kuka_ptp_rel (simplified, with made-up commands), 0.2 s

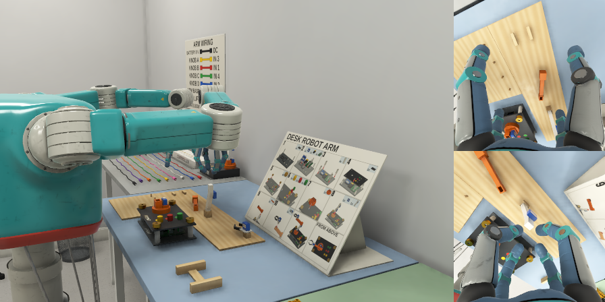R joints 89 26 -62 77 -93 98 -14, 500 -32 160, 0 5 -100, -15 -99 -5, 29, tips 0 -21 123, 21 0 123, 0 21 123, -21 0 123. L joints 87 49 -72 86 -86 91 71, 525 198 141, 1 1 -100, 96 29 1, 126, tips 0 73 123, 74 0 123, 0 -72 124, -73 0 123. Torso joints 379. Base. Camera -148 -1095 450, 54 82 -19, 83 -55 -1

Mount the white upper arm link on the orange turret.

R: PTP_REL {A1 -0.37, A2 -0.16, A3 -0.26, A4 0.04, A5 -0.31, A6 -0.40, A7 0.03}
R: GRIP(28.9)
